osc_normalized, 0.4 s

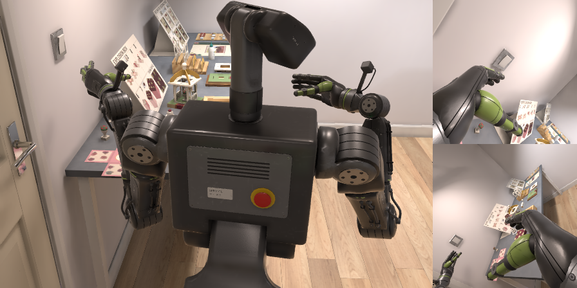R 434 -90 331, -8 100 -2, 100 8 2, 96, tips 15 -12 123, 21 106 124, 4 106 125, -13 107 122, -28 104 102. L 414 472 347, 100 5 -7, 2 -96 -27, 96, tips 15 12 123, 21 -106 124, 4 -106 125, -13 -107 122, -28 -104 102. Base. Camera -781 -103 773, 87 18 -47, 20 -98 -1

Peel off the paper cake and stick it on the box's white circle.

[0.007, -0.017, -0.004, 0.000, 0.000, 0.000, -1.00, 0.000, 0.000, 0.000, 0.000, 0.000, 0.000, 0.000, 0.000, 0.000, 0.000, 0.000, 0.000, 0.000, 0.000, 0.000, 0.007, -0.017, 0.004, 0.000, 0.000, 0.000, -1.00, 0.000, 0.000, 0.000, 0.000, 0.000, 0.000, 0.000, 0.000, 0.000, 0.000, 0.000, 0.000, 0.000, 0.000, 0.000, 0.335, -0.642, 0.324]
